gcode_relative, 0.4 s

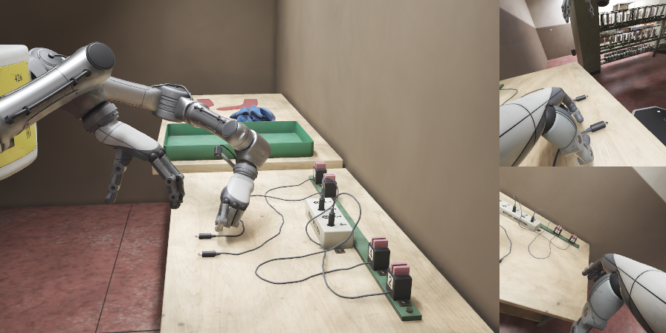R 510 -235 249, 0 0 -100, 100 0 0, 104, tips 9 -10 133, 25 112 135, 7 113 135, -11 113 131. L 566 160 29, -41 -9 -91, -20 98 0, 13, tips 16 -30 122, 18 -72 124, 7 -47 80, -11 -44 71. Base. Camera 832 -1175 599, -13 95 -29, 99 13 0

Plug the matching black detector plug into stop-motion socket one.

T2 G91 G1 X-10.6 Y-4.5 Z-3.1 A-0.1 B0.2 C0.0 S13.4
